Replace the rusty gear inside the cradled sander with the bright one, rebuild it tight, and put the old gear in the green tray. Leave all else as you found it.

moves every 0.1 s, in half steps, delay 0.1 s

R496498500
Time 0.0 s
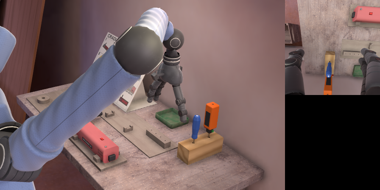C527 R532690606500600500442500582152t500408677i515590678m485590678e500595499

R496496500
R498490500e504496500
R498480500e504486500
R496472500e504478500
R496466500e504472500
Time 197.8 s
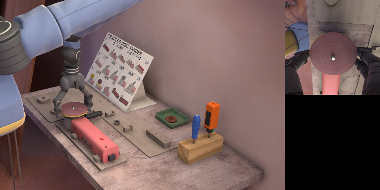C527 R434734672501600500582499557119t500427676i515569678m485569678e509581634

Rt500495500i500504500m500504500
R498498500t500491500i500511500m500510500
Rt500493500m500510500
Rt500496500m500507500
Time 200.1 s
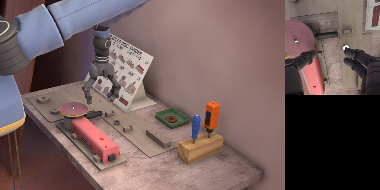C527 R469723681500600500592500539068t500446677i515535663m485539668e521573610

R555560510500514500500t500512488i500497498m500490494
R539570509502512500500t500512485i500495500m500498499
R522570504502510498500t500512488m500495500e509554513
R510562501502508498500t500509493
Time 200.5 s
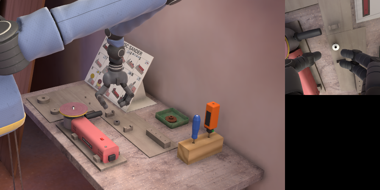C527 R481737683499600500595501530043t500463663i515528660m485529660e524584611

R500546500502506498500t500507498
R498532500t500501502m500499500
R498514500t500496503i500498499m500497499
R498504500t500503500i500500499m500500499
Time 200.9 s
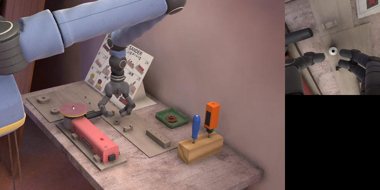C527 R482746684500600500596500527034t500469660i515526660m485526660e525590613

Rt500504498i500501500
Ri500501501
R498500500m500501501
R496518500
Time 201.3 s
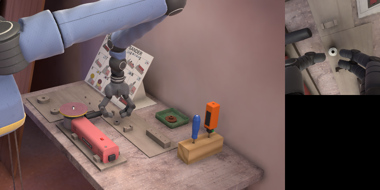C527 R482747683500600500596500527031t500472659i515526660m485526659e525590613

R496538500500502500500
R496546500e510556501
R496538500e514564493
R498522498e510546493
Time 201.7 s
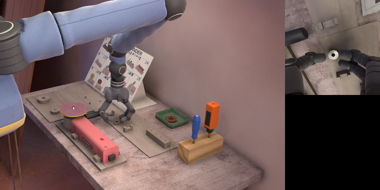C527 R481755684500600500597500526031t500473659i515526661m485526660e526600614

Re506518494
hold
Rt500504500i500495500m500495500
Rt500505500
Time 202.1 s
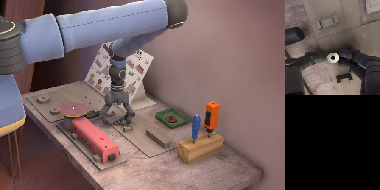C527 R482756683500600500597500526031t500473659i515526660m485526660e527601613

Ri500494500m500495500
Rt500503500i500495500m500495500
Rt500498500i500498500m500495500
Rm500499500
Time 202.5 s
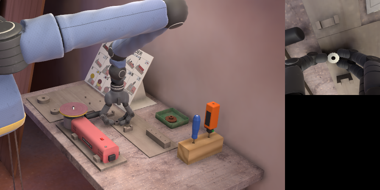C527 R482756684500600500597500526021t500477659i515520661m485520661e527601613

Rt500502498i500497498m500499498
Rt500506497i500495497m500497497
Ri500496498m500497498
Ri500496498m500497499
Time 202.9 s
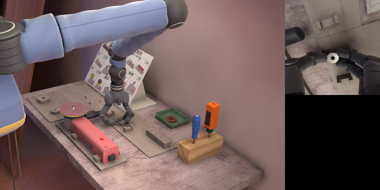C527 R482757683500600500597500526020t500477658i515519660m485519659e527601613

Rt500504499m500496499
Ri500495498
hold
R496494500
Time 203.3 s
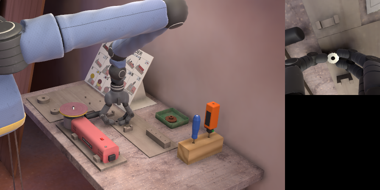C527 R482757683500600500597500526019t500477658i515519660m485519660e527601613

R496478500
R496456500500498500500
R494426498498492500500
R488402497498484500500t500505498m500496498
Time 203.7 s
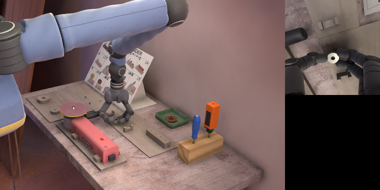C527 R481751683500600500596500527019t500477658i515519660m485519660e527595611

R468390496500478500500t500506498i500494498m500495498
R447392492500472500500
R419416484498468500500t500506498i500493497
R394444479498466500500t500507498m500494497e468454534
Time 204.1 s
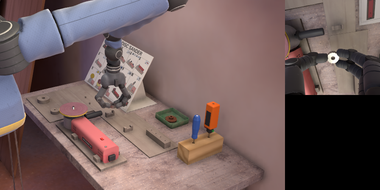C527 R475731682500600501591500541019t500478658i515519660m485519660e525583608

R380474474498468500500
R376490475498470500500
R382502474498474500500
R392506478498480500500
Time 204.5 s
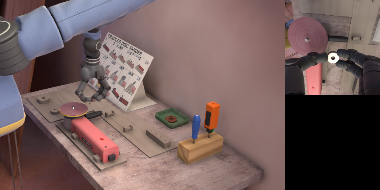C527 R449724676501600500578499563018t500478658i515519661m485519660e516576622

R417512484500488502500e470514552
R445518488500494502500e482518535
R473512494
hold
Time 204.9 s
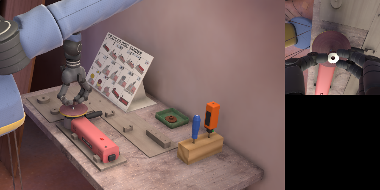C527 R434727672501600500572500569018t500478658i515519661m485519660e510579631

R498498500
hold
R496498500
R496502500504500498500
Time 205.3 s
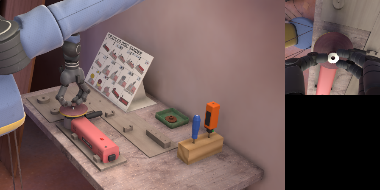C527 R434728672500600500572500569018t500478658i515519661m485519660e511579631

R498508500508500495500
R498510500508500495500
R498508500
R496508500
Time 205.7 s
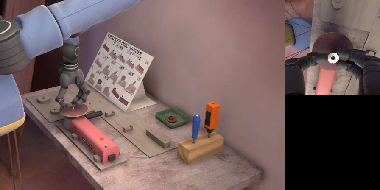C527 R434730672502600504572496569018t500478658i515519661m485519660e510581632

R496510500
R498510500
R496506500
R496498500
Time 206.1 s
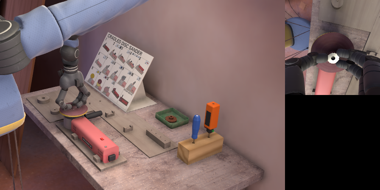C527 R434731672502600504572495569018t500478658i515519660m485519660e511582632

hold
hold
hold
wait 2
R496498500500522500500
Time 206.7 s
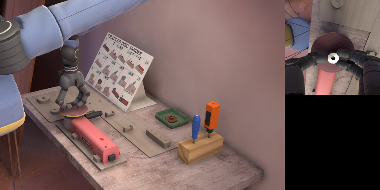C527 R434731672502600504572495569018t500478658i515519660m485519660e511582632

R496498500500548500500t500505498
R496498500500570500500
R496498500500584498500t500504499e500514506
R496498500500594498500
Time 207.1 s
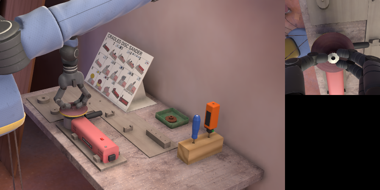C527 R434731673504600503596495529018t500478658i515519660m485519660e511585633

R496498500500598498500e500516506
R498498500500598500500
R498498500500598500500m500494498e506518498
R498500500500598498500i500494497
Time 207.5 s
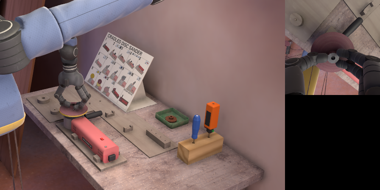C527 R434731673504600499591496458019t500478658i515519661m485519660e511588634

R496500502500598498500m500495498
R498500502502598498500t500504499e510524493
R498500500502600498500
R498500500500602498500
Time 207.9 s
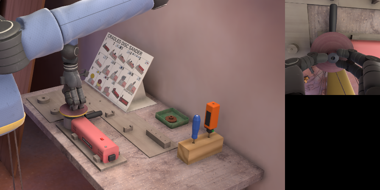C527 R434731673504600497540495408019t500478658i515519661m485519660e513592633

R498500500500604500500m500496498e517526483
R498500500500604500500
R498500500500604500500
R498500500500602498500e522528476
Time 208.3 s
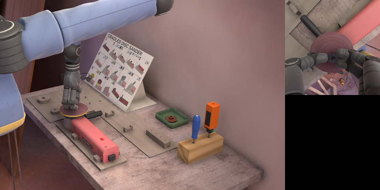C527 R434731673500600495465495406019t500478658i515519660m485519660e517598629

R498500498500602498500
R498500498500604498500e518526477
R498500498500602500500
R498500498500600500500
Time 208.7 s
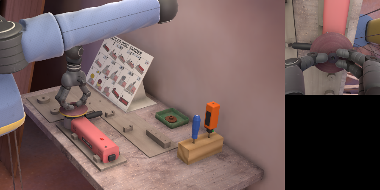C527 R434731673497600496411495456019t500477658i515519660m485519660e521603624

R498500498500600498500e518522477
R498500498500598498500
R498500498500598498500
R498500498502596500500m500495498e514524477
